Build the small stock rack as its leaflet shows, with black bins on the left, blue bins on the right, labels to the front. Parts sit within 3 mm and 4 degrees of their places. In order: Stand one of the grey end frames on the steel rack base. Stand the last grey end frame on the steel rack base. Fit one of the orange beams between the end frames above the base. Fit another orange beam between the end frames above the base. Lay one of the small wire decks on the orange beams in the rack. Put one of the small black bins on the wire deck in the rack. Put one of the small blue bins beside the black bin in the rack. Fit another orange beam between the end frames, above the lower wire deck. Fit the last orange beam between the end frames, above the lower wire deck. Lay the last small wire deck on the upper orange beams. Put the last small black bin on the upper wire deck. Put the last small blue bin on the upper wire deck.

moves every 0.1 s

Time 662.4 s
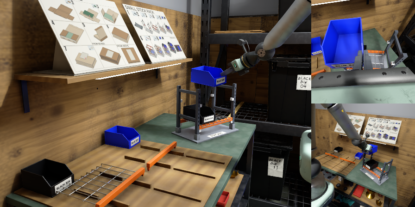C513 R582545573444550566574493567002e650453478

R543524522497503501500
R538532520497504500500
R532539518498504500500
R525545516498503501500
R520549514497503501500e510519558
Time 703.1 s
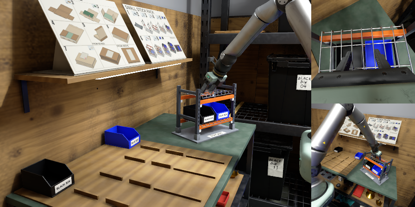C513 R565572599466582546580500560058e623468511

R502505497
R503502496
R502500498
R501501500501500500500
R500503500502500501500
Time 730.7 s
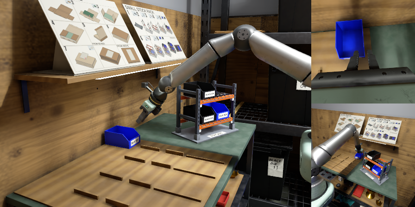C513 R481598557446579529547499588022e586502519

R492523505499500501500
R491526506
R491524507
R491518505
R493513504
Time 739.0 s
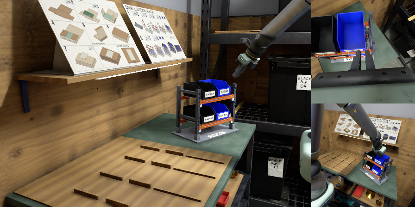C513 R602547589463578550580500560010e654454488

R520482459499500500540
R519481460499499500540
R516483465500499500540
R512488475500500500537
R507493486
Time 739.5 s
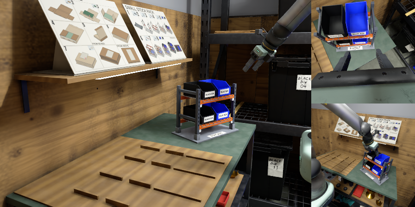C513 R611538569463578550580500560080e642455458

R504497495
hold
R500500500
hold
hold
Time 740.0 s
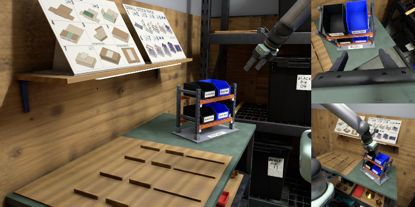C513 R612538568463578550580500560080e641455456

hold
hold
hold
hold
hold
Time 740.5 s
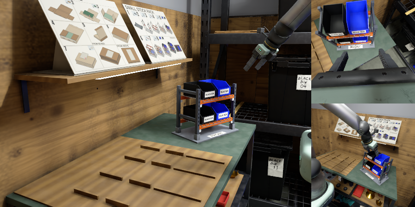C513 R612538568463578550580500560080e641455456

done
